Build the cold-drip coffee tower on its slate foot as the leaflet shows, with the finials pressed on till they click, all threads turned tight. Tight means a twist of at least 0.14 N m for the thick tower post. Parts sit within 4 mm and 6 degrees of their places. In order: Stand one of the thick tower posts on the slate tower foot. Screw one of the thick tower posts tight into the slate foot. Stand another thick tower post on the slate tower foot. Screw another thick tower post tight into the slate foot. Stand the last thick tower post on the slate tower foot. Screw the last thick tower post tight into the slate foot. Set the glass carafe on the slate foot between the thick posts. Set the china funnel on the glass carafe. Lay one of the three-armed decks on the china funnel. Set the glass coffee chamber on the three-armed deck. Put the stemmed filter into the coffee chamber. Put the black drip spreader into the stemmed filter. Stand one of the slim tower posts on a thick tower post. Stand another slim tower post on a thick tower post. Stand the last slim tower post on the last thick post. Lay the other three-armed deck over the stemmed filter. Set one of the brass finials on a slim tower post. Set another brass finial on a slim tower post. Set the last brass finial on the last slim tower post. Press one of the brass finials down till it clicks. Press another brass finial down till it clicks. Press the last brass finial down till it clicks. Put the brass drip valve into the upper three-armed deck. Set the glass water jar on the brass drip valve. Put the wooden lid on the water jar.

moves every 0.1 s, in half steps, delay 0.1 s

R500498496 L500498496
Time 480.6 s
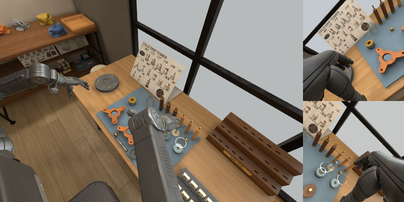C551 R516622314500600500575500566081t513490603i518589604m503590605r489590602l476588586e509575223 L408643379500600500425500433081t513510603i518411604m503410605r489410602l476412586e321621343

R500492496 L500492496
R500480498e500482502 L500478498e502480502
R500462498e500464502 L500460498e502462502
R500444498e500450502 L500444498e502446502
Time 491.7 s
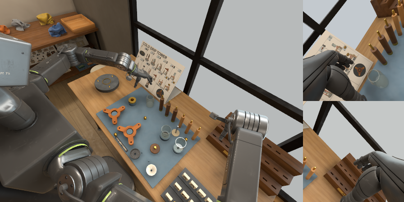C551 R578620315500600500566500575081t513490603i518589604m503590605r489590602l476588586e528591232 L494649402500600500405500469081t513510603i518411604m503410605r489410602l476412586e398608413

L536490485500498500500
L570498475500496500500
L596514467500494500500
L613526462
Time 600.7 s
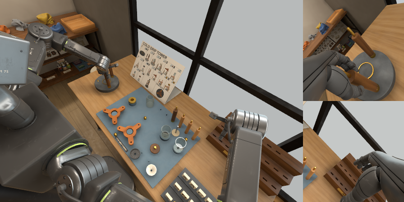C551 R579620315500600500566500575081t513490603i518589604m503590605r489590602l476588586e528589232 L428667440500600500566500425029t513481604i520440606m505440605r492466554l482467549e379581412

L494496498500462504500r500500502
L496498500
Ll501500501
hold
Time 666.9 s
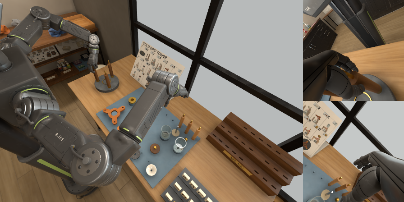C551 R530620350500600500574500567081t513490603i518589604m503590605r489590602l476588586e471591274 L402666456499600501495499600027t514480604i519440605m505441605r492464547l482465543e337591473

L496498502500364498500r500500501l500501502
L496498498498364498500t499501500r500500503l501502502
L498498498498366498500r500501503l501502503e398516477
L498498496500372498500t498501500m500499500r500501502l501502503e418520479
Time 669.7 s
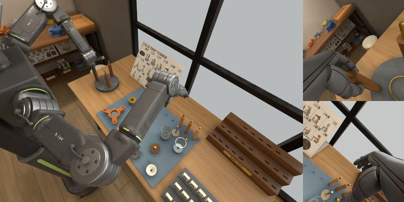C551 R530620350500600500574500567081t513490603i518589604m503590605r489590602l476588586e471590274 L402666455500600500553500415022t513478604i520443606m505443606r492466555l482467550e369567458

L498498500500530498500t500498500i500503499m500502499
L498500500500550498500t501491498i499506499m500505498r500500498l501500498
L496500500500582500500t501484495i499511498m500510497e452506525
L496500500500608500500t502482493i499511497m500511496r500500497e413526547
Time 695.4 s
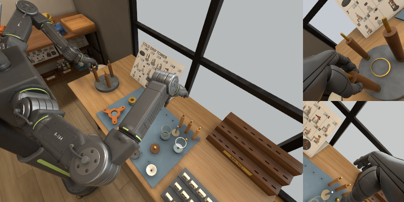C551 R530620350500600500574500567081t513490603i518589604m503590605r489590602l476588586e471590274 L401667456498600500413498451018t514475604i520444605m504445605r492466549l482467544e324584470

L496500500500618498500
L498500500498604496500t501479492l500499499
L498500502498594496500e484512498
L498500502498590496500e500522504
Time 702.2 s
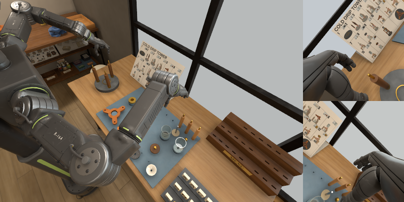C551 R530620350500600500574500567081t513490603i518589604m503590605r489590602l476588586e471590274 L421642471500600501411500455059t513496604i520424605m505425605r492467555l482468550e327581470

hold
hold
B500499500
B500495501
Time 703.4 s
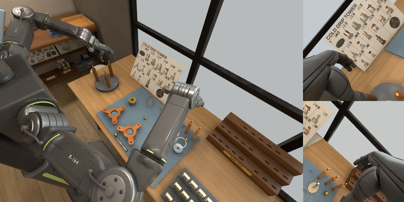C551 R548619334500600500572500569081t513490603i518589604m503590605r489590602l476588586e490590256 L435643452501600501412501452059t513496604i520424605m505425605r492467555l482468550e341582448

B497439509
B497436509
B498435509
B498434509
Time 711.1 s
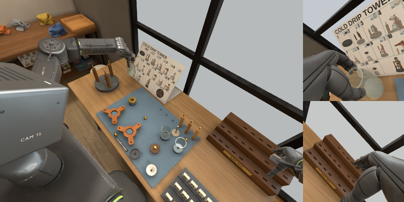C551 R608620283500600500566500575081t513490603i518589604m503590605r489590602l476588586e558590201 L467642447500600499475499403040t513486605i520434605m505433605r492465548l482465543e399585382

L377474540502470502500
L374482530502468502500
L372492518500468502500
L370504512500468500500
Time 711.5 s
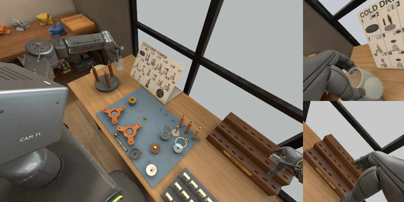C551 R608620283500600500566500575081t513490603i518589604m503590605r489590602l476588586e558590201 L445639454500600500494500400040t513486605i520434605m505433605r492465548l482465543e388586379

L374526510500470500500
L384550508500472502500
L404578507500476502500
L424598505500478502500
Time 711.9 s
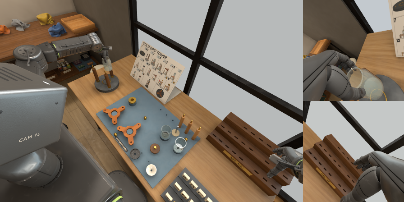C551 R608619283500600500566500575081t513490603i518589604m503590605r489590602l476588586e558590201 L425646455500600499511499401040t513486605i520434605m505433605r492465548l482465543e378591376

L446612503502480500500
L464614499502484500500
L480598496500490500500
L490574496
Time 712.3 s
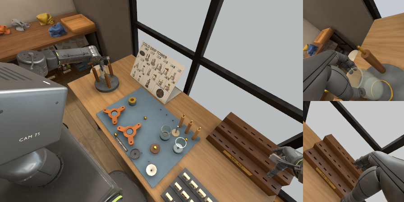C551 R608620284500600500566500575081t513490603i518589604m503590605r489590602l476588586e558590201 L417668456500600499521499402040t513486605i520434605m505433605r492465548l482465543e378597376

L498542498
L498518498
hold
hold
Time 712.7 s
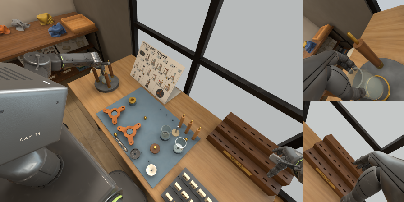C551 R608620284500600500566500575081t513490603i518589604m503590605r489590602l476588586e558590201 L417672456500600499522499402040t513486605i520434605m505433605r492465548l482465543e379599377

hold
hold
hold
L502496498t502482496r500499499
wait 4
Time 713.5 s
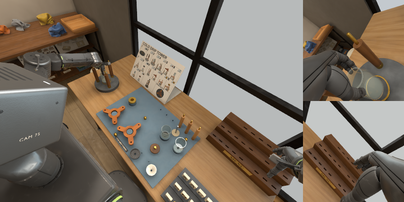C551 R608620284500600500566500575081t513490603i518589604m503590605r489590602l476588586e558590201 L418671456500600499522499402040t513486604i520434605m505434605r492464547l482465543e380599377

L502500496502500500500
L506504494
L508506492
L508508494502500500500
L504510496
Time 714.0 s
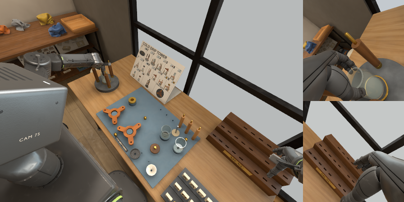C551 R608620284500600500566500575081t513490603i518589604m503590605r489590602l476588586e558590201 L419672455500600500522500402040t513486604i520434605m505434605r492464547l482465543e380599377

L500512498
L498512498
L498508498
hold
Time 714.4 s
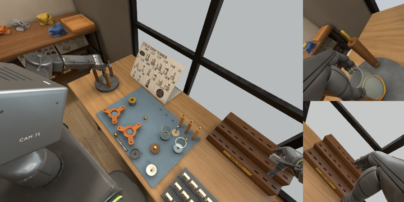C551 R608620284500600500566500575081t513490603i518589604m503590605r489590602l476588586e558590201 L419675455499600501521501402040t513486604i520434605m505434605r492464547l482465543e381600378

L498498498
hold
hold
hold
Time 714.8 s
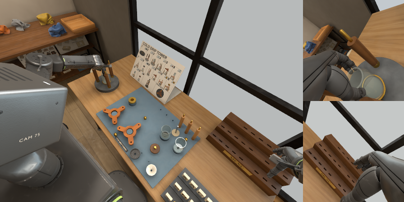C551 R608620283500600500566500575081t513490603i518589604m503590605r489590602l476588586e558590201 L419675455499600501522501402040t513486604i520434605m505434605r492464547l482465543e381600378

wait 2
Lt501487498i500507499m500507498
Lt500496500i500502500m500502500
Lt500501500i500499500m500499500
Lt500501500i500498500m500498500
L500498498t500501500i500498500m500498500
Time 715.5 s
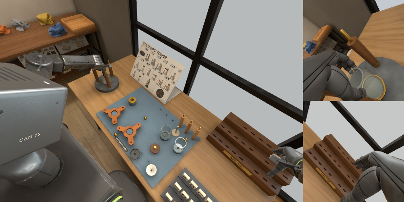C551 R608620283500600500566500575081t513490603i518589604m503590605r489590602l476588586e558590201 L419675455499600501522501402044t513488605i520432605m505432606r492464547l482465543e381600378

L500494498t500502500i500497500m500497500
L500476498t500507500i500494500m500494500r500500501l500500501
L498452496t500512500i500489500m500489500r500501503l500502502
L502420492500504500500l501502505
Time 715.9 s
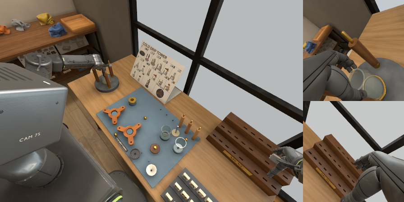C551 R608620284500600500566500575081t513490603i518589604m503590605r489590602l476588586e558590201 L419671455499600501522501402056t513495605i520426606m505426606r492465548l482465544e379599377

L506398486500510500500t499507500r500501505l500501503
L514384470500518500500
L523386452500528500500r500500503l500500501
L537404429500536500500
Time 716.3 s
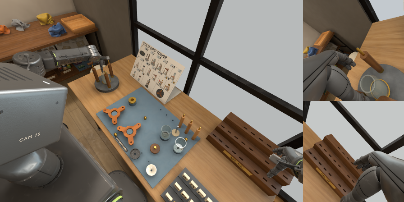C551 R608620283500600500566500575081t513490603i518589604m503590605r489590602l476588586e558590201 L421653451500600501512501401069t513502605i520421606m505420606r492466553l482466547e372596373

L547426411500542500500t500499500r500500502l500500501
L555454397498544500500l500500501
L558476391498546500500l500500501
L558496389498546500500r500501501
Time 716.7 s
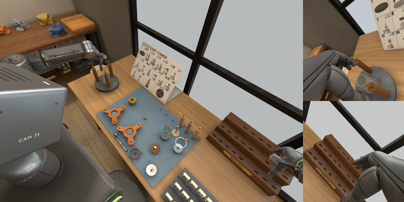C551 R608620283500600500566500575081t513490603i518589604m503590605r489590602l476588586e558590201 L430643435500600502487502401068t513501605i520421606m505420606r492466555l482466548e364597368

L558510389498548500500l500500501
L558522387498548500500
L560528387496548500500l501501501
L560532387496548498500
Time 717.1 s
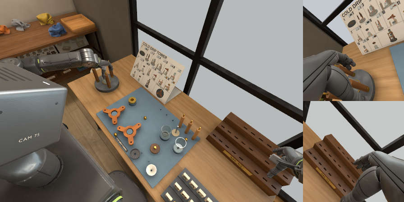C551 R608620283500600500566500575081t513490603i518589604m503590605r489590602l476588586e558590201 L441646416499600502460502408068t513501605i520421606m505420606r492467555l482467549e361598365

L560536389496548498500
L558536389498548498500
L558536387498546500500
Re500502502 L558538387498546500500e524492520
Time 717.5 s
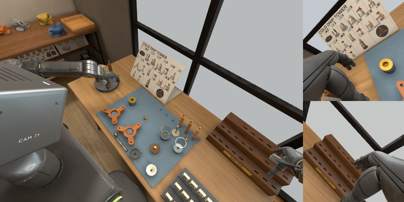C551 R608620283500600500566500575081t513490603i518589604m503590605r489590602l476588586e558590201 L451652397500600501436501423068t513501605i520421606m505420606r492467555l482467550e362599366

L558538387498548498500e534490526
L558536389498548498500e544486529
L558536387498548500500
L558536387498548500500
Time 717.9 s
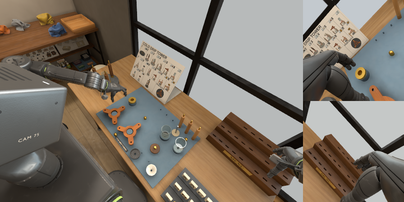C551 R608620283500600500566500575081t513490603i518589604m503590605r489590602l476588586e558590201 L462658378500600501417501444068t513501605i520421606m505420606r492467555l482467550e369597371

L558538387496548500500
L558538387496548498500
L558536387498548498500e601500543
L558536385498548498500
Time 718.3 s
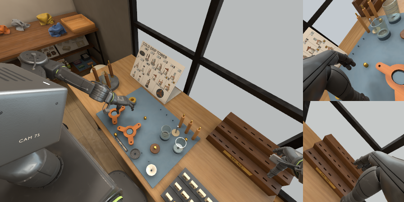C551 R608620283500600500566500575081t513490603i518589604m503590605r489590602l476588586e558590201 L472664359500600501405500470068t513501605i520421606m505420606r492467555l482467550e383597378

L558536387498546500500
L558538387498546500500
L558536387498548500500
L556536385498548498500e630526508
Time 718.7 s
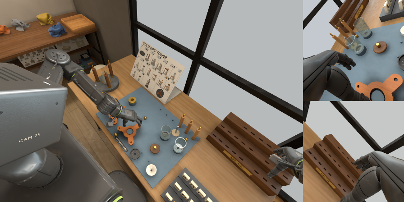C551 R608620283500600500566500575081t513490603i518589604m503590605r489590602l476588586e558590201 L483671340500600501400500497068t513501605i520421606m505420606r492467555l482467550e404600384

L556536387498548498500e636528494
L556538387498548500500e636526486
L558538387498548500500e634528476
L556538387498546500500e632524466
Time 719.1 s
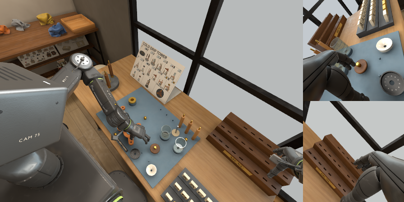C551 R608620283500600500566500575081t513490603i518589604m503590605r489590602l476588586e558590201 L495678319499600500404499529068t513501605i520421606m505420606r492467555l482467550e428604382

L556540387498546498500e629524454
L554542389498546498500
L553542393498544498500e609530440
L543540411498536498500e579542447
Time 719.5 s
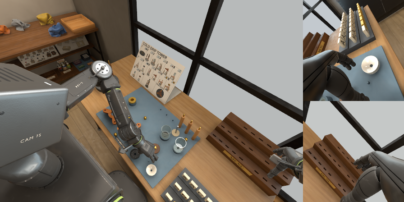C551 R608620283500600500566500575081t513490603i518589604m503590605r489590602l476588586e558590201 L504684302499600500414499551068t513501605i520421606m505420606r492467555l482467550e450608373

L531534434498528498500e549546459
L517522462e524536476
L506510482e510520488
Le502510496
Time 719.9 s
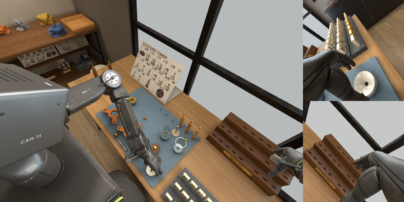C551 R608620283500600500566500575081t513490603i518589604m503590605r489590602l476588586e558590201 L508689294500600499421500561068t513501605i520421606m505420606r492467555l482467550e456614368

hold
hold
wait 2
L496500502
hold
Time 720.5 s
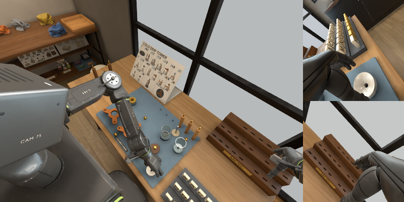C551 R608620283500600500566500575081t513490603i518589604m503590605r489590602l476588586e558590201 L508689294500600499421501561068t513501605i520421606m505420606r492467555l482467550e456615368

hold
L496500500
hold
hold
L494514500502502500500
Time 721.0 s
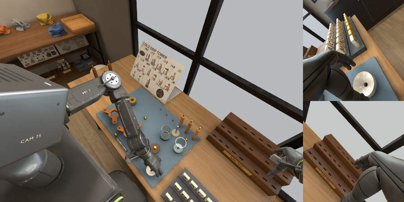C551 R608620283500600500566500575081t513490603i518589604m503590605r489590602l476588586e558590201 L508689294500600499421501561068t513501605i520421606m505420606r492467555l482467550e455615368

L492528502e494528496
L492538502502500500500e486544496
L494536502502500500500e486546494
L496526500
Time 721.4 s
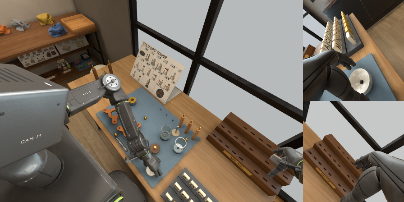C551 R608620283500600500566500575081t513490603i518589604m503590605r489590602l476588586e558590201 L507695294500600500421500561068t513501605i520421606m505420606r492467555l482467550e454621368

hold
hold
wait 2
Lt500499500i500502500m500502500
Lt500497500i500504500m500504500
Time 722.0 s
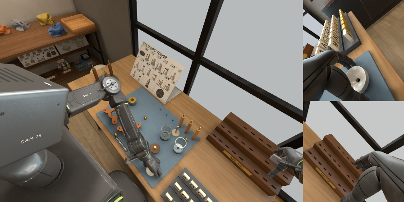C551 R608620283500600500566500575081t513490603i518589604m503590605r489590602l476588586e558590201 L507696294500600501421499561067t513500605i520421606m505420606r492467555l482467550e453623367

Li500504500m500504500
Lt500497500i500504500m500505500
Lt500497500i500504500m500505500
Li500504500m500505500
